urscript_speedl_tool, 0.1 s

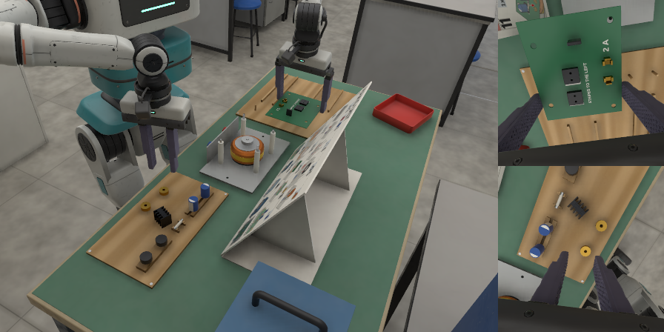R -162 580 673, 1 100 0, -98 1 17, 40. L 181 588 983, 9 98 16, -88 0 47, 122. Base. Camera 686, 3 65 76, 100 -5 0

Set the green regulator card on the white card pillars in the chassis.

speedl(in_tool([0.065, 0.070, 0.093, -0.01, -0.02, -0.60]), a=5) # right
rq_move(176) # right
speedl(in_tool([0.238, 0.103, -0.091, 0.00, 0.00, 0.00]), a=5) # left
rq_move(31) # left
set_base([0.000, 0.000, 0.00])
